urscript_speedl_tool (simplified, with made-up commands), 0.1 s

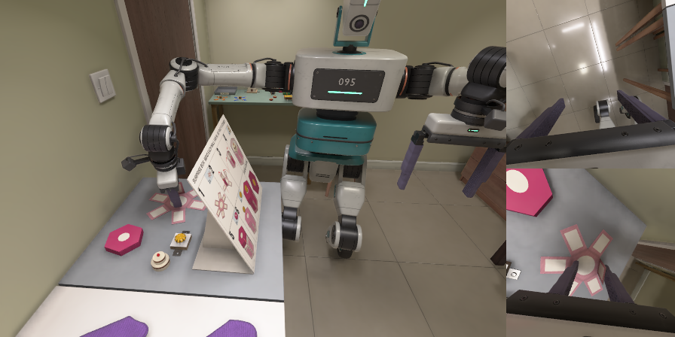R -249 486 593, -9 94 34, -23 -35 91, 59. L 418 341 438, 0 100 0, -98 0 22, 128. Base. Camera 512, -1 55 84, 100 1 0

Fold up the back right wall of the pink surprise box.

right: speedl(in_tool([-0.004, -0.022, 0.005, 0.05, -0.03, 0.06]), a=5)
right: rq_move(170)
left: speedl(in_tool([0.000, 0.000, 0.000, 0.00, 0.00, 0.00]), a=5)
left: rq_move(0)
set_base([0.000, 0.000, 0.00])
